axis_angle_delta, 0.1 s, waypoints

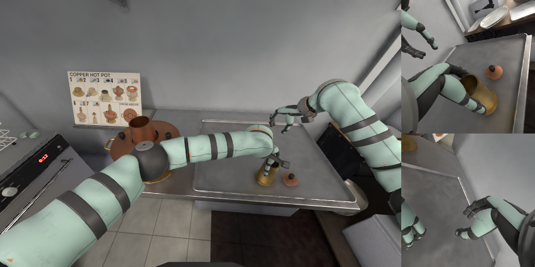R 560 -304 1048, 0 0 -100, 88 47 0, 36, tips 13 15 105, 20 64 106, 6 64 106. L 446 -263 958, -16 -19 -97, -76 65 0, 76, tips 12 5 105, 20 -83 106, 5 -83 106. Base. Head 0 37. Camera 131 -3 1407, 74 0 -67, 0 -100 0

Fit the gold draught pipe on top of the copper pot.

right position: 0.0 0.0 0.0; gripper: 3.6; thumb: 0.0 0.0 0.0; index: 0.0 0.0 0.0; middle: 0.0 0.0 0.0
left position: 0.0 0.1 0.0; rotation: -0.05 -0.10 -0.99 0.5; gripper: 7.1; thumb: 0.0 -0.3 0.0; index: 0.0 0.4 0.0; middle: 0.0 0.4 0.0
base: 0.0 0.0 0.0
head: -0.9 0.6
